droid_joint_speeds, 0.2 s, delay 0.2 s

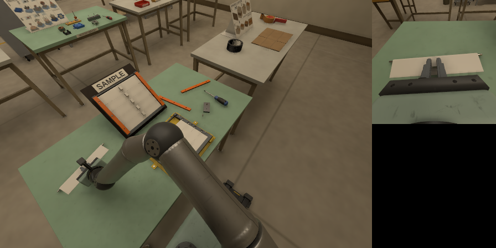R joints -78 66 37 92 15 -36 134, -132 728 24, -20 86 -48, 98 22 0, 13. Torso joints 530. Base. Camera -11 197 712, 45 38 -81, 64 -77 0

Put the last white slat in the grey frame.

[0.02, -0.24, 0.03, 0.07, 0.20, 0.12, -0.08, 1.00, 0.000, 0.000, 0.000, 0.00]
